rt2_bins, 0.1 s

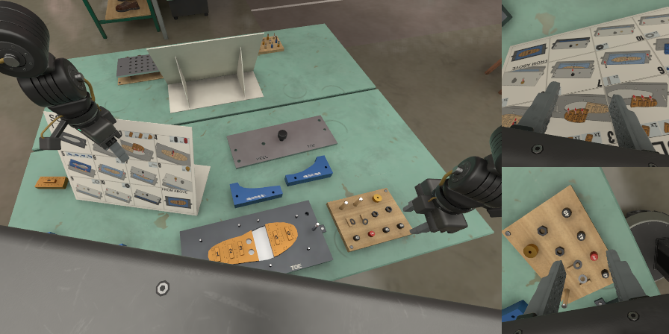R 369 -373 947, 0 0 -100, -100 -10 0, 48. L 398 409 1042, 0 0 -100, 43 90 0, 58. Base. Head 9 59. Camera 118 11 1516, 52 8 -85, 15 -99 0

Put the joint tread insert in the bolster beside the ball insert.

0 128 128 128 128 128 128 143 127 150 125 128 127 137 120 128 128 128 128 128
